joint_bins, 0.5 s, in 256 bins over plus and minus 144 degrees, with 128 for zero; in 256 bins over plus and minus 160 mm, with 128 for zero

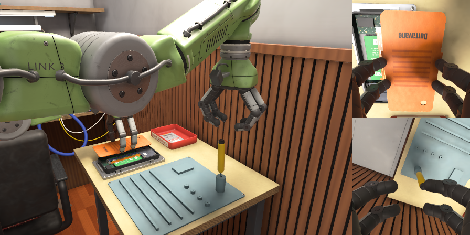R joints -6 2 69 44 116 152 16, 551 -151 1007, 0 0 -100, -27 96 0, 32, tips 18 -24 131, 18 24 131, -18 24 130, -18 -23 130. L joints 0 9 2 104 115 153 17, 469 201 873, 0 0 -100, 14 99 1, 69, tips 18 41 147, 18 -43 147, -18 -39 147, -18 40 146. Torso joints 767. Base. Camera 116 -478 1218, 61 72 -34, 76 -65 0

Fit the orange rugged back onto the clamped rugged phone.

129 124 134 126 129 127 127 65 128 128 128 128 128 128 128 128 128 128 128 128 122 128 127 128 129 126 135 110 128 128 128 128 128 128 128 128 128 128 128 128 127 128 128 128
